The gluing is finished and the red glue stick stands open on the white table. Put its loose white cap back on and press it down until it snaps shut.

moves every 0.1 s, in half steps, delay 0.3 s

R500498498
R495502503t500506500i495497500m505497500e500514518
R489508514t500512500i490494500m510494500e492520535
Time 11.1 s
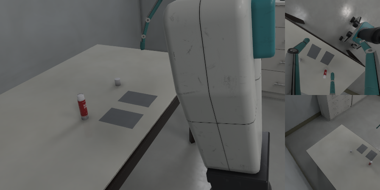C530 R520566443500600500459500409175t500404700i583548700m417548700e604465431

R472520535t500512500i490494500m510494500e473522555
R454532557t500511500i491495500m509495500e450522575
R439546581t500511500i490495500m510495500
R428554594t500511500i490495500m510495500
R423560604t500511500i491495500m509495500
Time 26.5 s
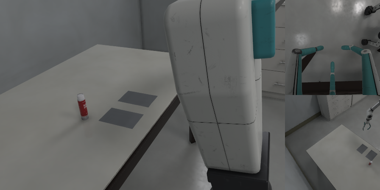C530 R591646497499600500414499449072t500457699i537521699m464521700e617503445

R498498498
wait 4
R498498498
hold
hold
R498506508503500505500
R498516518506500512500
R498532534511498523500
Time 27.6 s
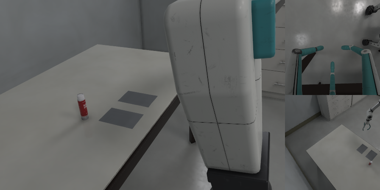C530 R591647496499600500414500449072t500457699i537521699m464521700e617503446

R499544549517496533500
R499554557522496540500
R499558561523496544500
R496562563523496544500e544684430
R494564562523496544500
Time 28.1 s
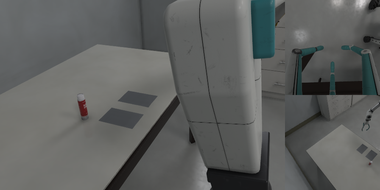C530 R590652502488599506415492448072t500457699i537521699m464521700e624515440

R492566562523496544500
R490568561525496545500
R490568563525496545500
R490568563525496545500
R490562561524496540500
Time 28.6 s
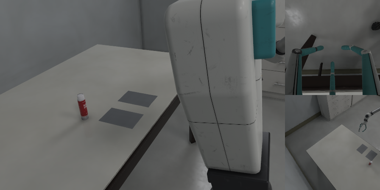C530 R588664516460589519421476443072t500457699i537521699m464521700e629549428

R490556555520496537500
R492544543516498528500
R490532528512498521500
R491518514507500514500
hold
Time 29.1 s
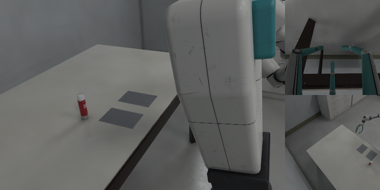C530 R586675529436571529431464437072t500457699i537521699m464521700e610581432

hold
hold
hold
hold
R492490482499500496500t500502500i498499500m502499500
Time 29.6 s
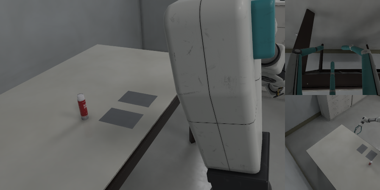C530 R584678533430564532435461435072t500457699i537521699m464521700e599586439

R487486468498498489500t500505500i496498500m504497500
R479478446496496483500e589478415
R473472430493496478500t500504500i496498500m504498500
R465466416492496474500t500510498i487492497m513493497
R459460399489494467500t500502500i498499500m501500500
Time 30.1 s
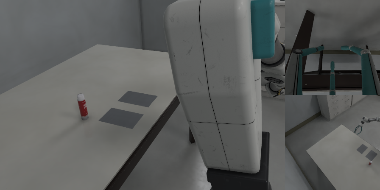C530 R583678530433568530434464435064t500462699i534520699m467519700e607584431

R451456382488492462500
R445452371485490458500
R440452364485490458500m498501500
R439452363483490457500e537322553
R439456361483490457500e505316589
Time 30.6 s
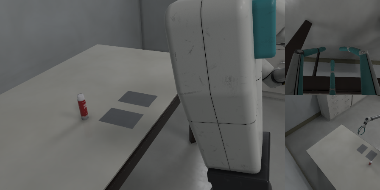C530 R577672511450583523429475435058t500465699i530518699m469518700e627566417

R439458361483490457500e469322618
R439460361483490457500e439336634
R439464363483492459500e425378625
R445468371482492461500e431426599
R453470389485494466500
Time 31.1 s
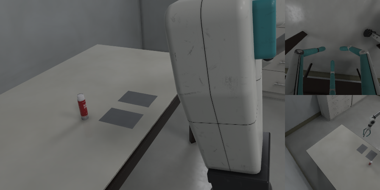C530 R567665485475596511428490432059t500465699i531518699m469518699e629529433

R464474412488496471500
R475480437493498478500
R483486459495498485500
R491492475
hold
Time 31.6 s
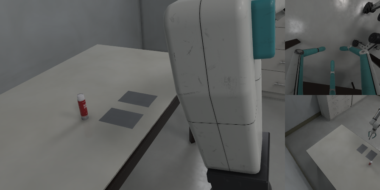C530 R559660464496600502429499429059t500465699i531518699m469518699e619520447

R499496494498500498500
hold
hold
hold
hold
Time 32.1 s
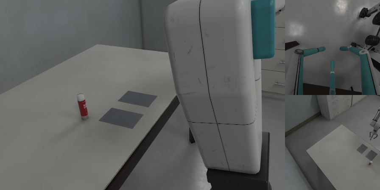C530 R558659461500600500430500429059t500465699i531518699m469518699e617520449

B499497501
B497492502
B495486503
B493481504
B492476506
B491471507
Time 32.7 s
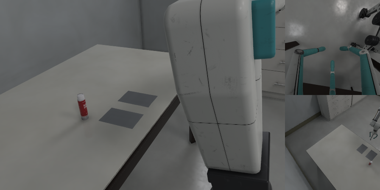C530 R559659462501600500430501429059t500465699i531518699m469518699e619520452

B489467508
B487462509
B486458511
B485454512
B484451512
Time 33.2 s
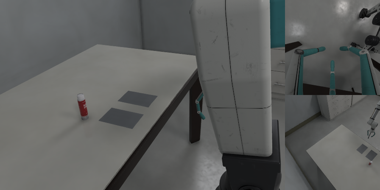C530 R567659474501600500432501427059t500465699i531518699m469518699e627520466

R500498498 B483447513
B481443514
B480440515
B479437515
B479435516
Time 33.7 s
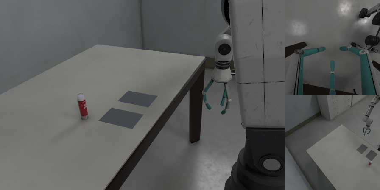C530 R578659495501600500435501424059t500465699i531518699m469518699e639520490

B478432517
B478431517
B477429517
B477429517
B476428518
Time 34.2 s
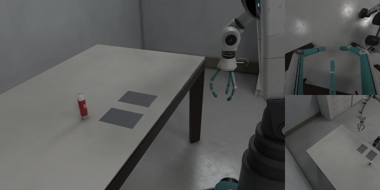C530 R592659523501600500439500420059t500465699i531518699m469518699e653520523

B476428518
B477427518
B477427517
B477428517
B477430517
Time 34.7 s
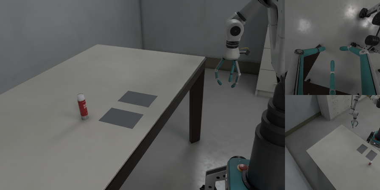C530 R606659555500600500445500417059t500465699i531518699m469518699e667520559

B478432517
B478433517
B479435516
B480438515
B481441515
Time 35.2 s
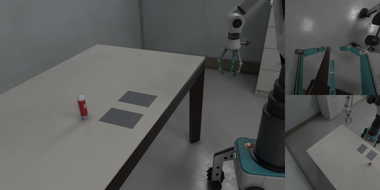C530 R618659588500600500450500414059t500465699i531518699m469518699e678520595

B481444514
B482447513
B484451512
B486455511
B487459510
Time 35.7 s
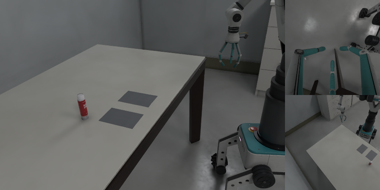C530 R626659616500600500455500411059t500465699i531518699m469518699e686520625

B488463509
B489468508
B490473507
B492477506
B494482504
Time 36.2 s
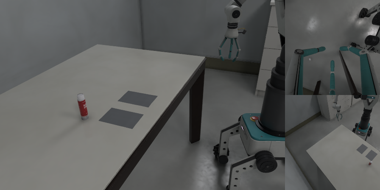C530 R631659636500600500458500409059t500465699i531518699m469518699e690520647

B496487503
B498493502
B499497501
B500496501
B500490501
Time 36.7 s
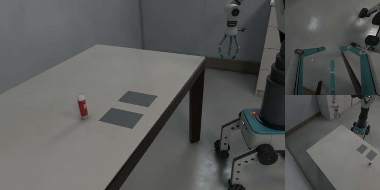C530 R632659645500600500459500409059t500465699i531518699m469518699e692520655

B501481502
B501474504
B501467505
B501462506
B501456507
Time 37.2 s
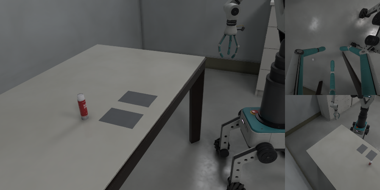C530 R632659650500600501460501408059t500465699i531518699m469518699e691520662

B502451507
B502446508
B502442509
B502439509
B502436509
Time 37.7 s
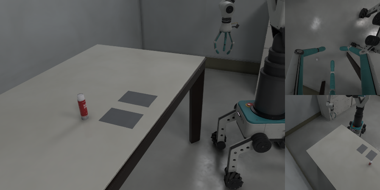C530 R630659672500600500462501407059t500465699i531518699m469518699e688520687

B502433510
B502431511
B502431511
B503431510
B503432510
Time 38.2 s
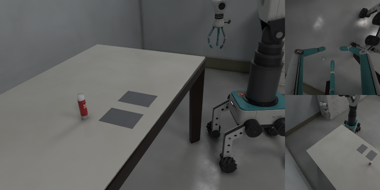C530 R625659704500600500465500406059t500465699i531518699m469518699e683520721

B502433510
B502436510
B502439509
B502443508
B502447508
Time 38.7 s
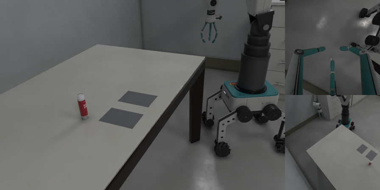C530 R619659738500600500469500405059t500465699i531518699m469518699e676520757

B502452508
B501457507
B501463505
B501469504
B501476504
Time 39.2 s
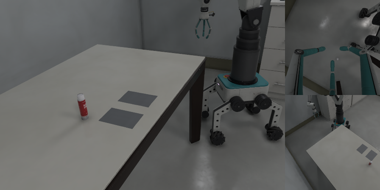C530 R613659764500600500472500404059t500465699i531518699m469518699e670520784

B500483503
B500490501
hold
hold
hold
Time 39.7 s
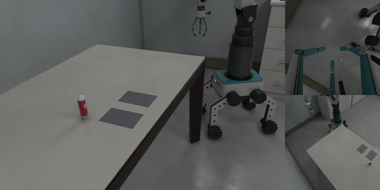C530 R610659777500600500473500404059t500465699i531518699m469518699e667520795

hold
hold
hold
R502502500e487496503
R502512498e466492507
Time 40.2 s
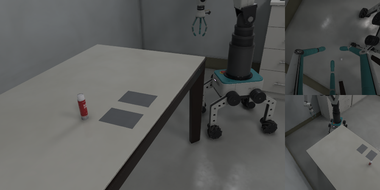C530 R610659777500600501473501404059t500465699i531518699m469518699e667520796

R504526499e449494509
R504540499500500498500e434500510
R504554499e426514508
R502560498e427524506
R502556498e440528503
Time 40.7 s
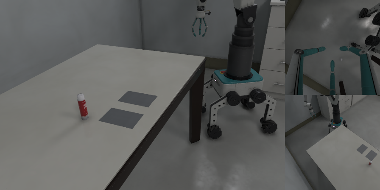C530 R610662777500600500473501404059t500465699i531518699m469518699e661519797

R503550497e451528499
R505548497e455530498
R503548497e455534498
R500546498500500500500e458532497
R502548498e458536497
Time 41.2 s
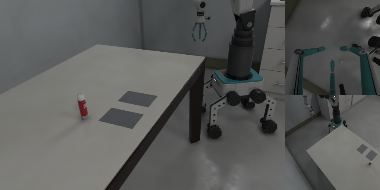C530 R611673777501600500473501404059t500465699i531518699m469518699e650523797

R502550498e458538497
R502550498e458538497
R502548498e458538497
R503548497e458540497
R503548497e460540495
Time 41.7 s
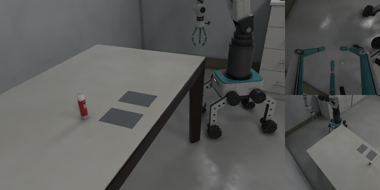C530 R611683777502600500473501404059t500465699i531518699m469518699e643530796

R501550496e460544495
R500550498e460544495
R500550498e460546495
R500550498e462546496
R500552498e464550496
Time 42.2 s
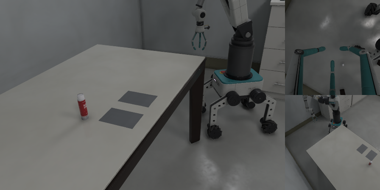C530 R611692777502600500473501404059t500465699i531518699m469518699e637537795

R498550498e468550495
R498550498e473548494
R498542498e476542490
R497532497502500502500e483534492
R497518497e493522494
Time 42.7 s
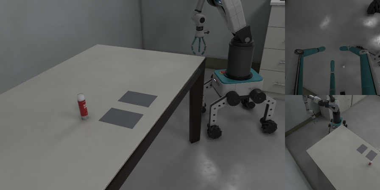C530 R611703777502600500473501404059t500465699i531518699m469518699e631545794

Re496514499
R501502496500500502500
hold
R502500498
hold
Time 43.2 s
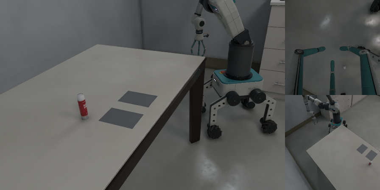C530 R610708777501600501473501404059t500465699i531518699m469518699e631549792

hold
R490506492500494500500
R477516483500484500500
R456530470500472500500
R440542458500462500500
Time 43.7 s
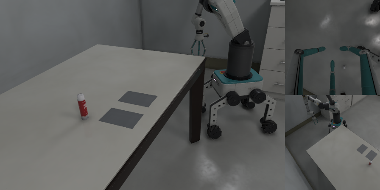C530 R610708777500600501473501404059t500465699i531518699m469518699e631549792

R429548451500454500500
R422552448500450500500
R420554447502448500500
R418556447502448502500
R420556447502448500500
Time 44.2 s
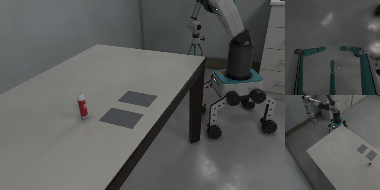C530 R599716770500600500497500400059t500465699i531518699m469518699e623560797

R418554447500448500500
R418554447500448500500
R418554447500448500500
R418556445500448502500
R418556445500448502500
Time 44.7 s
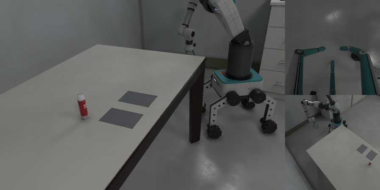C530 R583727761500600500531500405059t500465699i531518699m469518699e607576799

R420556445500448502500
R420554445500448500500
R420554447502448500500e411572468
R418554447502448500500e410570461
R418554447502448502500e409564457
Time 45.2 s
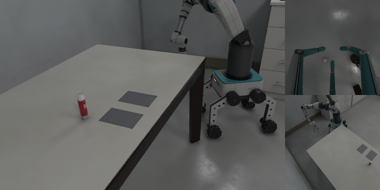C530 R567738750500600500562500421059t500465699i531518699m469518699e591591797

R420554447500448500500
R420554447500448500500
R420554447500448500500
R418554447500448502500
R418554447500448502500
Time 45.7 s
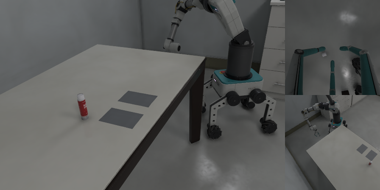C530 R552749741500600500585500447059t500465699i531518699m469518699e574603789

R420556445500448502500e424554430
R420558447500448500500
R424562448500448500500
R425566450500448502500
R432572454500448502500
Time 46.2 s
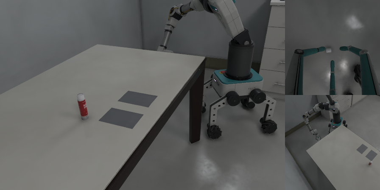C530 R536760731500600500598500479059t500465699i531518699m469518699e560614777

R438576457500450502500
R447578463502452502500
R458574468502456502500
R468560476502466502500
R481544483500474502500
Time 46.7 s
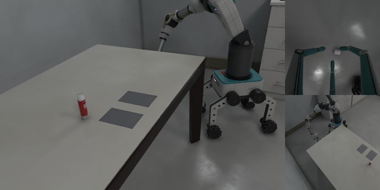C530 R523774722501600500599500513059t500465699i531518699m469518699e550625762

R490526492
R497512495
hold
hold
hold
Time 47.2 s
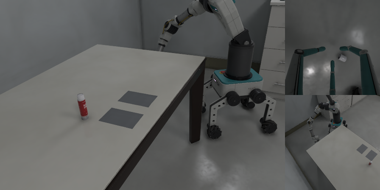C530 R518784719500600500595500530059t500465699i531518699m469518699e549633753

hold
R514498501500486500500
R527498500500472500500e498498502
R549498503500458500500
R563498502502450500500
R573500504502448500500
R575500503500446500500
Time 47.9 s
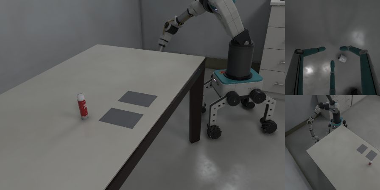C530 R520784719500600499593500537059t500465699i531518699m469518699e549633754

R567500505500446500500
R553498502500442500500
R535498500500432500500
R518496500500418500500e497502495
R508496500500398500500e492500490
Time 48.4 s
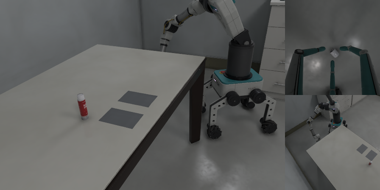C530 R533785720499600500574501567059t500465699i531518699m469518699e549631756

R504496499502380500500e497502493
R502496498502366500500e496502491
R502496498502356500500e499504496
R502496500500350500500e504506499
R502496500500346500500e502506498
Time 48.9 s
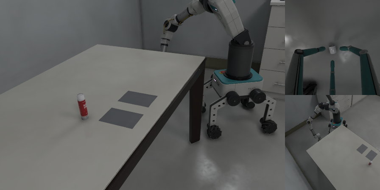C530 R536785720499600500522501598059t500465699i531518699m469518699e548630756

R502498500500344500500e502506498
R502496498500344500500e501506496
R502496498502348500500e497504493
R502496498502356500500e502506498
R502496498500372500500
